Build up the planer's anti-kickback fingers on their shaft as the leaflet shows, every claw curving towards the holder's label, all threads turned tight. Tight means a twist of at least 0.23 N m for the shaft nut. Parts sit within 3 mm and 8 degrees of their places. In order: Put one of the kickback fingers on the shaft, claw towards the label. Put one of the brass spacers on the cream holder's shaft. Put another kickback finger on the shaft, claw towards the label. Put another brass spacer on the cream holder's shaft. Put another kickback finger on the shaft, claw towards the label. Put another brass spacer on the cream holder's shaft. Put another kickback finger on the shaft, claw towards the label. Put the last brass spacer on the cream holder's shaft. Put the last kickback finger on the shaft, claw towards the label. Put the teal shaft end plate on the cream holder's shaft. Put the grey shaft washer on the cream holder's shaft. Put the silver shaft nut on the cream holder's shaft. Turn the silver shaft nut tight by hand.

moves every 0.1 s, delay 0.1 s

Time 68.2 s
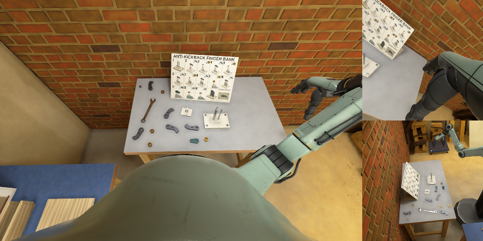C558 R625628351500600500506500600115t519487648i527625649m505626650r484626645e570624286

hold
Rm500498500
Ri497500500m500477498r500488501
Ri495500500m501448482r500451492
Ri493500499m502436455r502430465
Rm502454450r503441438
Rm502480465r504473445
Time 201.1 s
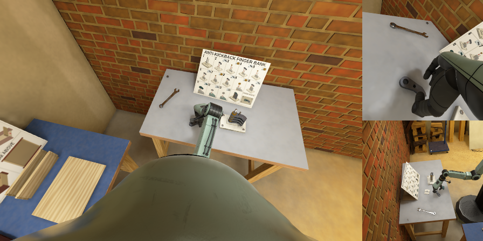C558 R527708380501600495479505598024t522526629i523586631m508553589r486548580e509660274

R500509500
R499503499501500500500t500504500
Rt500502499i500498499
Rt501505498i501495498m500500498r500500498
R500501500t500501500i500499500m500500501r500500501
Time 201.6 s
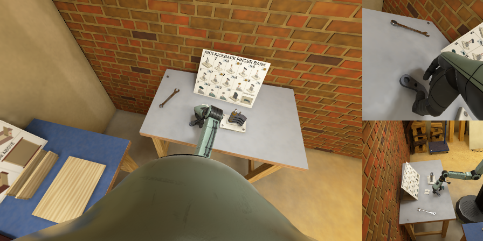C558 R527711381501600497478503598019t522529628i523582630m508553589r486548580e510661273

R498505501t500501500i500499500m499500500r500501500
R496511502t500500501i500503501m500500501r500500501
R496513502
R498512502
R499511501
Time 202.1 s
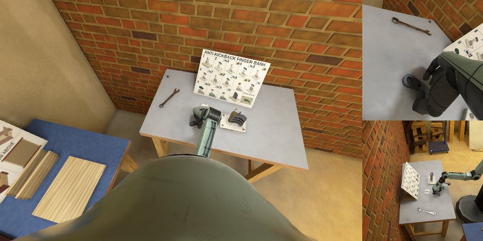C558 R526717381501600496478504598018t523531629i523582630m508553589r487548580e509661274

R500509500
R500505499
hold
R500502499i499500501
hold
Rt500502500i500499501
Rt500505500i501496501
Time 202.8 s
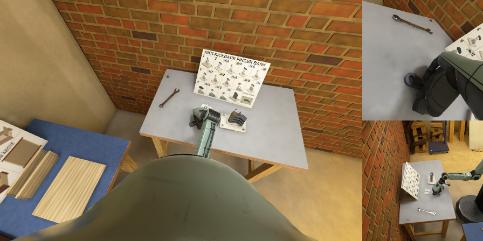C558 R526718382501600497478503598017t523531629i523582630m508553589r487548580e509661274

R500501499
Ri500496501
Rt500497500i500495501
hold
Ri501495500
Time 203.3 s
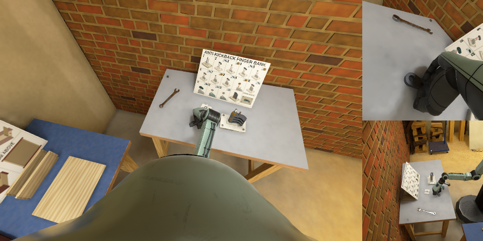C558 R526718382501600497478503598012t522533629i524575631m508553589r487548580e509661274

Ri501495500
Ri500499500
Rt500504499i500498499m500500499r500500499
Rt501510497i501494497m500500496r500500497
Rt501514495i502489494r500500496
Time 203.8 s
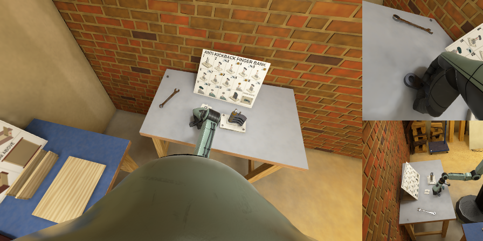C558 R526719382501600497478503598008t523534628i524571630m508553588r487548579e509661274

Rt501513495i502488494m500500496
Rt501515494i503485493m500500496r500500497
Rm500500496r500500497
Rm500500496r500500497
Rm500500496r500501497
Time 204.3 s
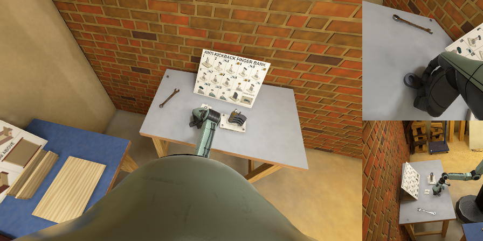C558 R526718382501600497478503598007t523536629i527571631m508553582r487548574e509661274

R500500500m500500496r500501497
R500497500
R500491500m500501497r500501497
R500482501500502500500
R502474500500503500500
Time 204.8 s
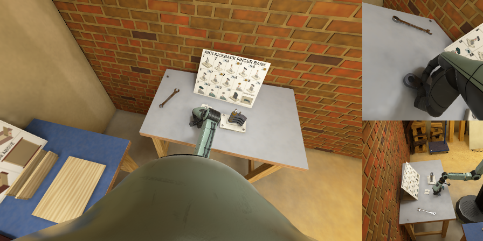C558 R526716381501600497479503598007t523537629i527571631m508553576r486550569e509661273

R507463500500505500500i500485491r500502499
R513456500500507500500
R522454499500508500500
R529457498500509501500
R537461499500510501500
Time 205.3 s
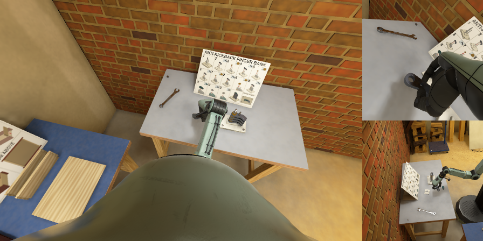C558 R535693381500600498493502600007t523536629i524572631m508554576r486552568e512660276

R542465499499511500500
R545471498499511500500
R547474498500510500500
R549476497500510500500
R550478497500511500500
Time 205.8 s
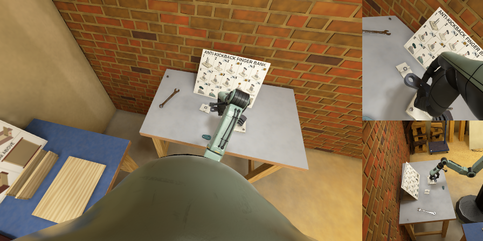C558 R557678380499600498511502599007t523536629i524572631m508554576r486552568e519656281

R550482498500511500500
R550487498500510499500
R546497497500510499500
R539505498500509499500
R524511499500506499500
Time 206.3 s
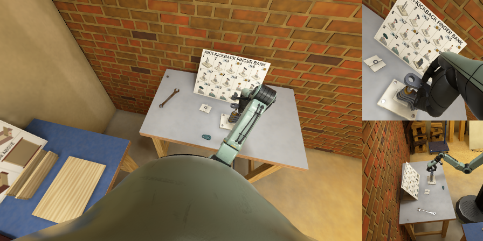C558 R583673378498600498530502595007t523536629i524572631m508554576r486552568e531650287

R510512500501503499500
R502509499
hold
hold
hold
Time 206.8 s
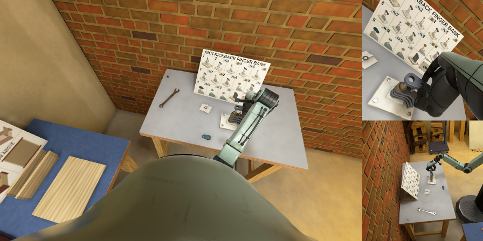C558 R588677378499600499534502594007t523536629i524572631m508554576r486552568e533650286

R500502500501499502500
R499505501503497503500
R499508501503497503500
R499511500502498502500
R500512500
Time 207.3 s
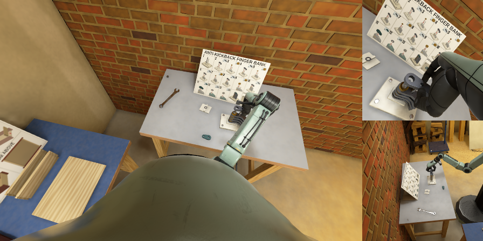C558 R587680378495600502530500595007t523536629i524572631m508554576r486552568e533651285

R500514500
R500514499
R500512499
R499506499
R500501500
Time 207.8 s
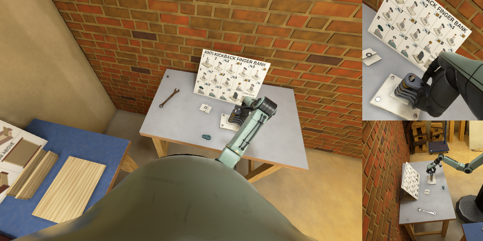C558 R587687378494600502530499595007t523536629i524572631m508554576r486552568e532652283

hold
hold
R500501500
R500504500
hold
hold
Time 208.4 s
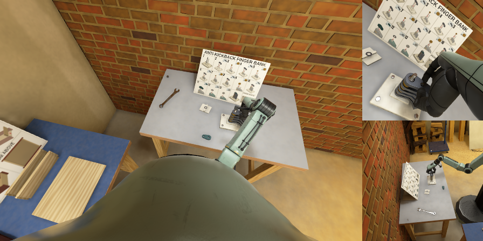C558 R587688378495600503530499595007t523536629i524571631m508554576r486552568e532652283

hold
R500500500t501507497i502492495
Rt501500500i500499500
R500499500t500499500i500501500
R500498500
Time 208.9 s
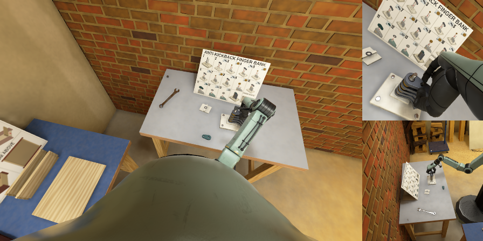C558 R587688378495600503530499595008t523536629i524572631m508554576r486552568e532652283

R500498500t500499500i500501500
Rt500498500i500502500
Rt500495500i499505500m500500501r500500501
Ri499507499m500499506r500498505
Rt500498499m500498509r500497508
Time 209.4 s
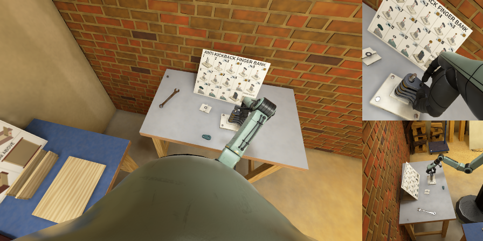C558 R588688379495600503530499595015t523531629i524577631m508553578r487551569e532652283

R499495499t499501499m500498509r500497508
R499488500t499498500i499504500m500500507r500499506
R498478500i499504500m500501505r500500504
R495468500
R482469500r500500501
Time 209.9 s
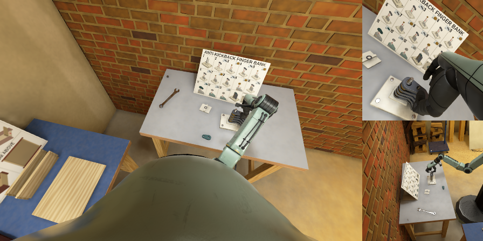C558 R586679378495600503530499595020t522529629i523584631m508552589r487549579e533651284

R463481500500499499500
R452498495
R451512488500500499500
R455522481500500499500
R460528476500499499500
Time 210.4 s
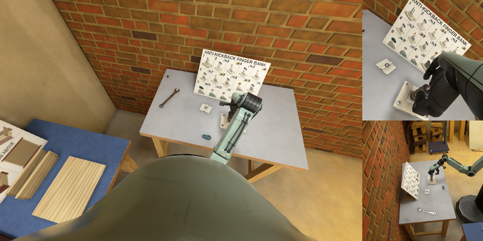C558 R564679374497600503530498595021t522528629i522584631m508553589r487549579e519658275

R465531473
R468533472499500499500
R470534472
R471536473500499499500
R475536477
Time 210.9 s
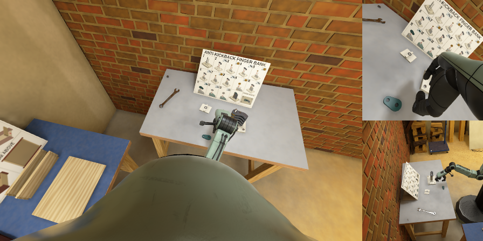C558 R548695360500600503529497596021t522528629i522584631m508553589r487549579e507664258

R481534482
R488530488500500500500
R494523494500500499500
R497514498
hold
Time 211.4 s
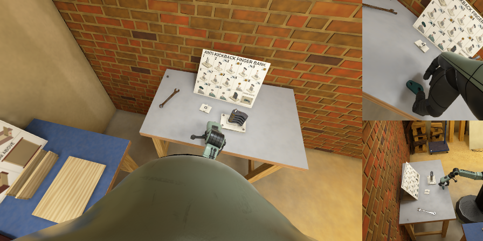C558 R540711353501600503529497596021t522528629i522584631m508553589r487549579e499665244

hold
hold
R500504502
R499509504
R499511505
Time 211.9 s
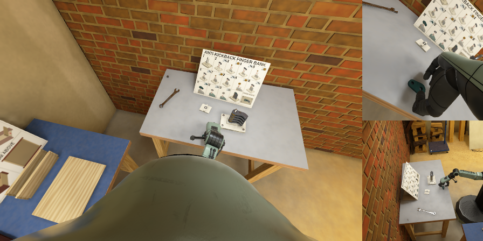C558 R540712354501600503529497596021t522528629i522584631m508553589r487549579e499665244

R499510504
R499509502
R500507500
R500504500
R500501500
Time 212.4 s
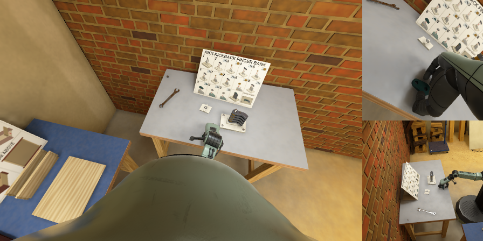C558 R539717355501600503529497596021t522528629i522584631m508553589r487549579e499665245

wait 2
R500501500t500504500i500496500
R500502500t501505500i501495500
Rt500505500i500495500
Ri501495500
Ri501495500
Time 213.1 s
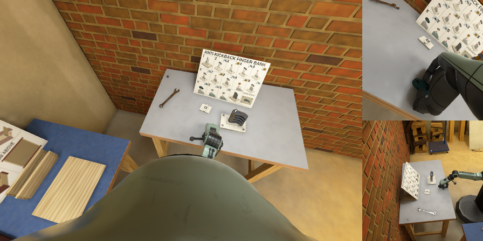C558 R539718355501600503529497596014t522533629i523579631m508553589r487549579e499665245

Rt500501500i501495500
Rt500498499i500499499
Rt501504497i501495497m500500498r500500499
Rt501508496i501492496m500500496r500500496
Rt501506498i501494498
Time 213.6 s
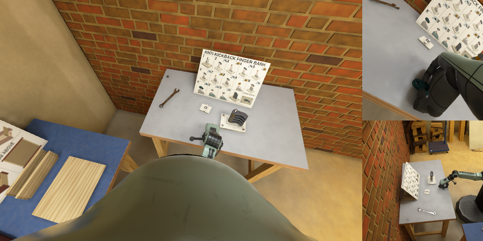C558 R539718355501600503529497596011t522534628i524575630m508553588r487549579e499665245

Rt500507498i501492497m500500496r500500496
Rt500505498i501493497m500500496r500500497
Rt500506498i501492497m500500496r500500497
Rt500507497i501490496m500500496r500501497
Rt500509496i502489495m500500496r500501497
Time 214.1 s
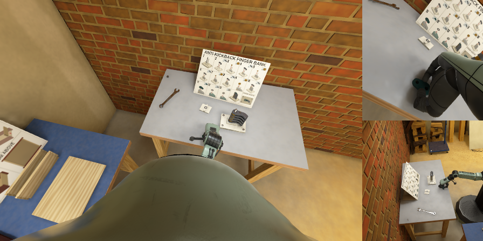C558 R539718355501600503529497596010t522535629i524575631m508553581r487549572e499665245

R500497500i502488495r500501497
R500493500500501500500t500510495i502488494m500501497
R500490501501505500500t501509496i502490495r500501498
R499490502501509500500t500505497i501493496m500501498r500501498
R498490503500513500500t500506497i501492496r500501498
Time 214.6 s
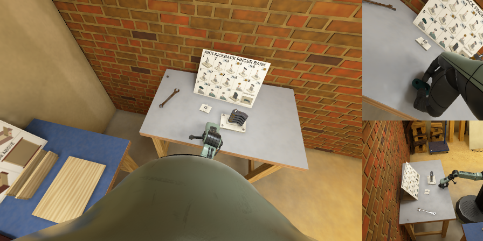C558 R539714355501600504535496593011t522535629i524575631m508554577r486551568e499665244

R497490506500516500500t500507496i502491495
R496492509500518500500t500509496i502489495
R496494510500519500500t500511495i502488494
R495495511500519500500t501512494i503487493
R494496511500519500500t501514493i503486492
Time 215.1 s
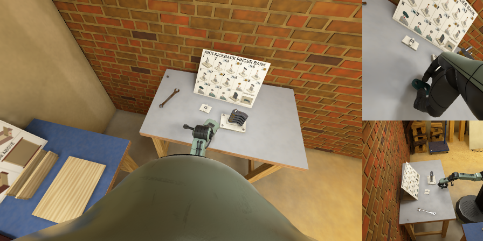C558 R537710360502600503565496576011t522535629i524575631m508554576r486551567e500665249

R494497512500519500500
R495498513500519500500i502486493
R495499513500519500500
R494500512500519500500
R494500512500519500500
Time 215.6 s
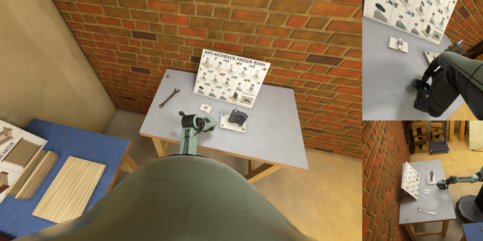C558 R535710366503600503586496551011t522535629i524575631m508554576r486551567e501664258

R494500512500519500500
R494501512500519500500
R495502512500519500500
R495503512499519500500
R495505511499518500500
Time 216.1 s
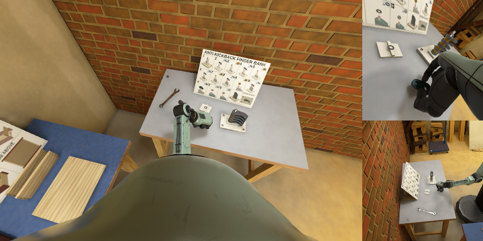C558 R531711373504600502599496512011t522535629i524575631m508554576r486551567e499660278

R496506509500517500500
R497507506500515500500
R498507504500511500500
R499507502500507500500
R500508500500504500500
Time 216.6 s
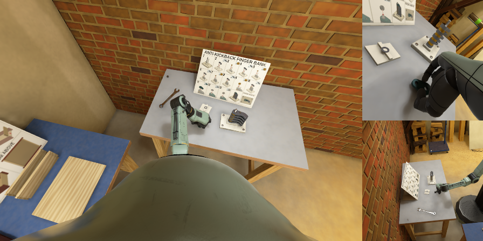C558 R530715376505600501599495488011t522535629i524575631m508554576r486551567e498655289

R500508500
hold
R500501500
hold
hold
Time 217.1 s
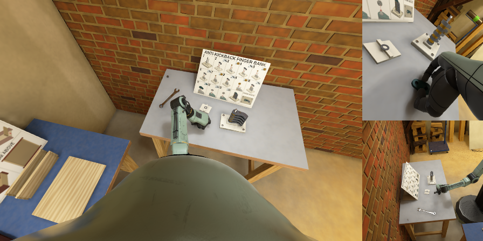C558 R530717376505600501599495486011t522535629i524575631m508554576r486551567e498655290

Rt501510496i501489495
Rt500504499i500496499
R500499500t500499500i500501500
R500498500
Rt500498500i500502500
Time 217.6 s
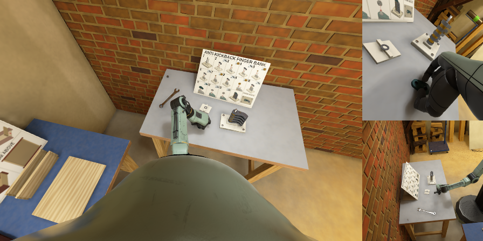C558 R530717376505600501599495486011t522534629i524575631m508554576r486551567e498655290

Rt500497500i499504500m500499503r500499503
Rt500496500i499505500m500499508r500499506
Rt500498500m500498509r500499507
R500499500t501500500m500499508r500499507
R500493500500499500500t500498500i499504500m500500506r500499506
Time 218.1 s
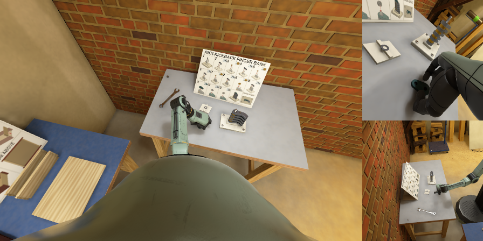C558 R530717376505600501599495486017t522531629i523581631m508552584r487550574e498655290

R500488500500497501500r500499505
R500489500499493502500
R501493500499490503500
R501497500500491503500
R501498500500491502500
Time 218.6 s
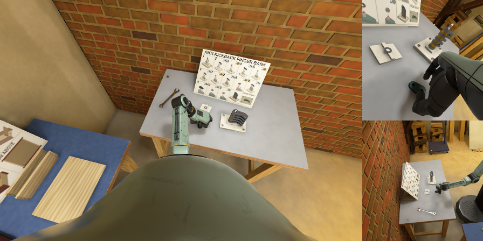C558 R530712376501600501600499499021t522529629i522584631m508552589r487549580e499656286

R501499501499479501500
R501500501500466501500
R500500500501462500500
R501500499501463500500
R501500500501466500500
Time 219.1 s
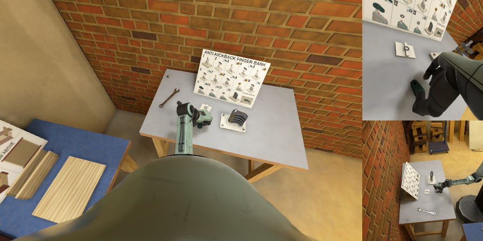C558 R530712377500600499585501553021t522529629i522584631m508552589r487549580e501662272

R500500501501469500500
R500500501501470500500
R501500501501470500500
R501500500501471500500
R501500501501472500500
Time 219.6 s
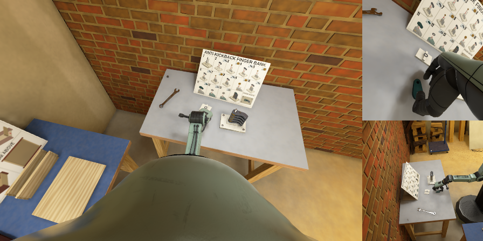C558 R531712377500600500541500591021t522529629i522584631m508552589r487549580e504663264

R501500501500472501500
R501500501500472501500
R501500501500472501500
R500500500500471501500
R500500501500470500500
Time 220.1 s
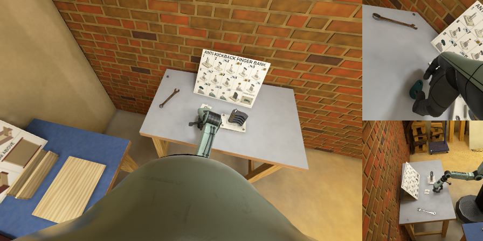C558 R531712377500600500494500600021t522529629i522584631m508552589r487549580e507663267

R501500501500469500500
R501500501500467501500
R501500501500464501500
R501500501499462501500
R501500501499460500500
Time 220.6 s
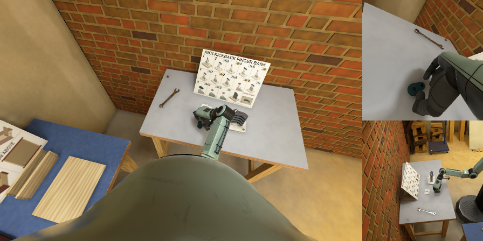C558 R531712378500600501430500571021t522529629i522584631m508552589r487549580e518656282

R501499501499459500500
R500499501499463501500
R500498501499477501500
R501498501499489501500
R501498501500492502500
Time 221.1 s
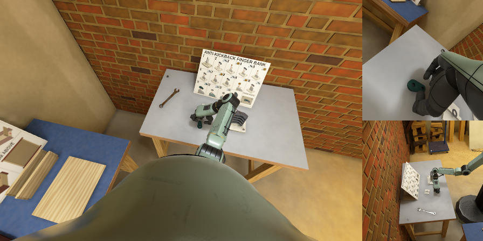C558 R531712378499600501404499527021t522529629i522584631m508552589r487549580e525647297

R501498502500491503500
R501499502500493502500
R501499501500495501500
hold
hold
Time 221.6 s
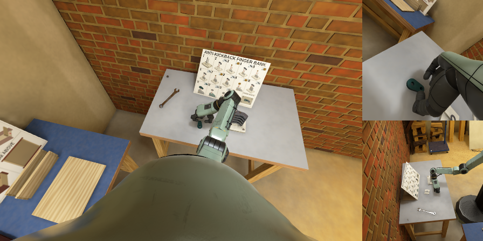C558 R532711379496600501401496514021t522529629i522584631m508552589r487549580e528641303

hold
hold
R498504500500498500500
R496507499500497500500
R495509498500496500500
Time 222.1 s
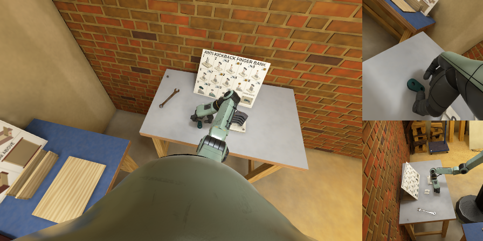C558 R531712379496600501401496512021t522529629i522584631m508552589r487549580e528641304

R494509498500495500500
R496509499500496500500
R499508500
R500505500
hold
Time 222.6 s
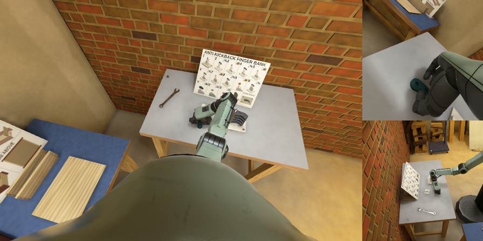C558 R529717379496600500400496507021t522529629i522584631m508552589r487549580e528639306

hold
Rt500502500i500498500
R500502500t501506500i501494500
hold
Ri501494500
Rt500496500i501495500
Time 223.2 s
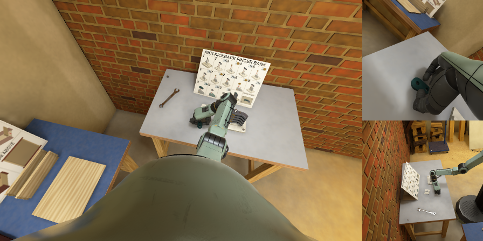C558 R529717379496600500400496507013t523534629i523579631m508552589r487549580e528639306

Ri501495500
Ri500495500
Ri500498500
Rt500503499i500498499r500500499
Rt500505498i500497498m500500497r500500497
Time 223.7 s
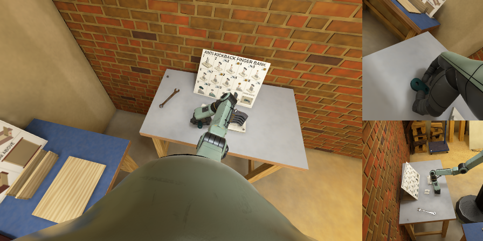C558 R529717379496600500400496507013t522530629i524573631m508552589r487549580e528639306

Rt500505498m500500496r500500496
Rt500504499i500497499
Rt500504499i501496498m500500496r500500497
Ri501494498m500500496r500501497
R500500500t500504498i501493497m500500496r500500497
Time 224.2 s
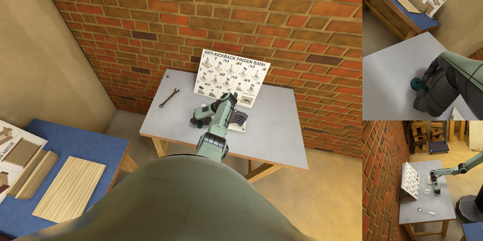C558 R529717379496600500400496507009t523534629i524573631m508553584r487549575e528639306

R500496500m500500497r500501497
R500492500500501500500
R501487500500504500500t500505497i502491496m500501497r500501497
R503483499500508500500
R507478500500512500500m500501497r500501497
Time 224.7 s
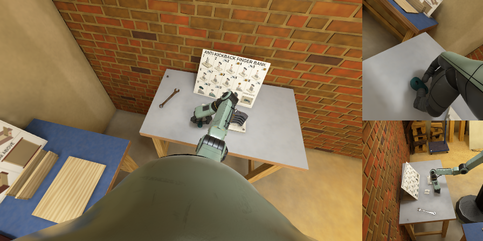C558 R530712378496600501401496513009t523535629i524573631m508553578r487550570e527642303

R511477500500515501500
R515476500500516501500
R517477500499517500500
R517478500499518500500
R517479500500518500500
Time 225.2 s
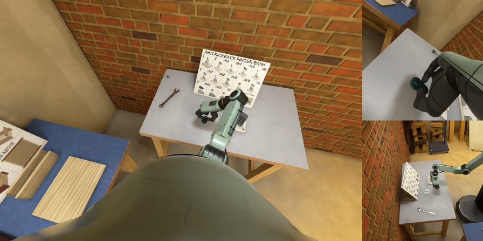C558 R537700379496600501408496540009t523535629i524573631m508554577r487551568e527647296

R518479500500518500500
R519480500500518500500
R520481501500518500500
R520481501500518500500
R519481500500518500500
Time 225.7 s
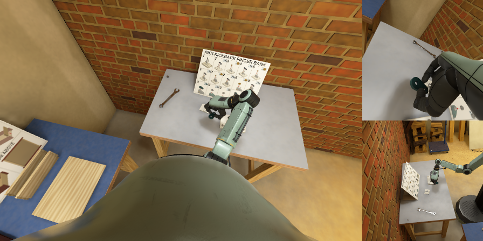C558 R548688379496600503430495571009t523535629i524573631m508554577r487551568e529650289

R520481500500518500500
R520482500500517500500
R520482501500517500500
R521483501500518500500
R520484500500518500500
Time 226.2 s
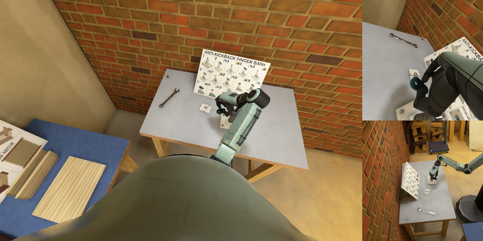C558 R559679379497600504455495589009t523535629i524573631m508554577r487551568e530651287

R521485500500518499500
R522486500500518499500
R522488500500518500500
R523490501500518500500
R524495501500518500500
